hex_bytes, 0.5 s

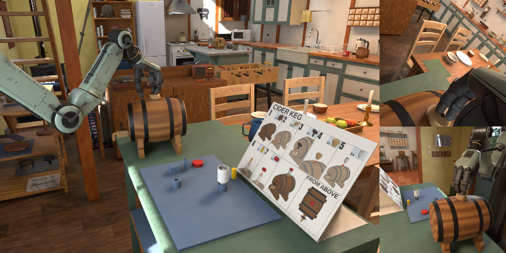R -180 297 1198, 2 100 3, 67 -4 74, 50, tips 20 21 149, 31 90 149, 8 90 149, -14 49 80. Camera 569, 0 36 93, 100 1 0

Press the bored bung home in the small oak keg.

80A83C77375F8147FD8D98008008007FA81280680780B80C800800800
